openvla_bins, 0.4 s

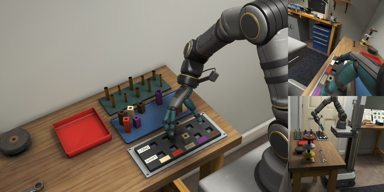R 120 87 1035, 30 92 24, -89 36 -29, 81, tips 13 -10 103, 20 89 104, 5 87 105. Base. Camera 1673, -8 -74 -67

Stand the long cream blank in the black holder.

128 113 134 138 122 129 194 128 141 129 128 119 129 128 118 128 128 128 128
